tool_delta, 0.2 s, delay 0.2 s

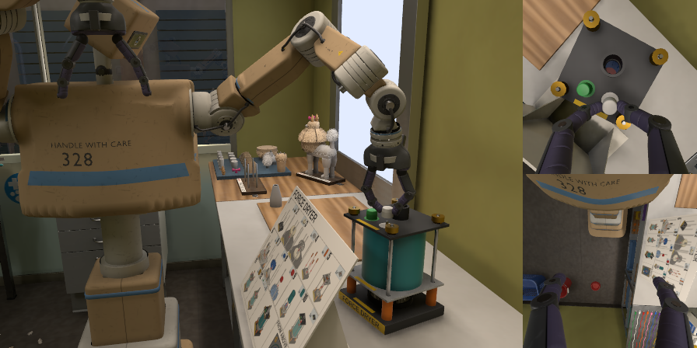R -287 52 823, 0 100 0, 99 0 17, 126, tips 0 -74 146, 0 74 147. L 260 311 883, 12 98 17, 82 0 -57, 17, tips 0 17 145, 0 -17 146. Base. Camera 576, 0 26 97, 100 2 0

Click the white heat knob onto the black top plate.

R500500500 L497500514501499499485t500487494i500521491 B500500500
